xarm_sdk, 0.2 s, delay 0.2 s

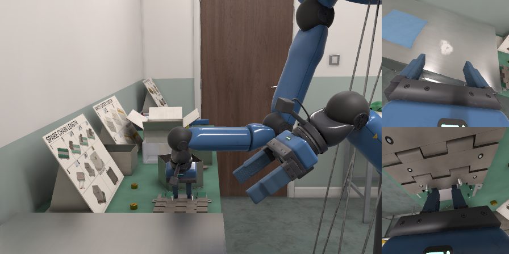R 497 -269 38, -9 -35 -93, 97 -25 0, 31. L 485 287 266, 81 -9 -57, -11 -99 0, 94. Base. Camera 739 945 512, -22 -96 -19, -97 22 -1
right.set_servo_cartesian([496.8, -268.8, 38.1, 179.9, 21.2, 75.3])
right.set_gripper_position(283)
left.set_servo_cartesian([484.7, 287.3, 265.8, 179.8, -54.9, -6.0])
left.set_gripper_position(850)
base.move(0.0, 0.0, 0.0)

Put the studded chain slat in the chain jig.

right.set_servo_cartesian([496.9, -268.9, 38.0, 179.5, 21.3, 75.1])
right.set_gripper_position(409)
left.set_servo_cartesian([485.1, 287.1, 265.8, 179.8, -54.9, -6.0])
base.move(0.0, 0.1, 0.0)
